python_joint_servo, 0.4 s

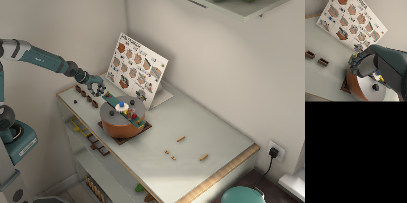R joints 32 4 128 11 0, 462 -232 167, 0 0 -100, 85 -53 0, 7, tips 15 34 124, 24 54 126, 6 57 125. Torso joints 624. Base. Camera -647 -1158 1270, 68 37 -64, 45 -89 -4
arm.servo_j([0.557, 0.074, 2.229, 0.192, 0.007])
arm.gripper.move(0.007)
arm.move_thumb(0.015, 0.034, 0.124)
arm.move_index(0.024, 0.054, 0.126)
arm.move_middle(0.006, 0.057, 0.125)
torso.move(0.624)
base.move(0.000, 0.000, 0.000)

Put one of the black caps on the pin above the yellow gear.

arm.servo_j([0.750, 0.136, 2.070, 0.290, -0.001])
arm.gripper.move(0.000)
arm.move_thumb(0.017, 0.046, 0.120)
arm.move_index(0.023, 0.047, 0.123)
arm.move_middle(0.006, 0.050, 0.122)
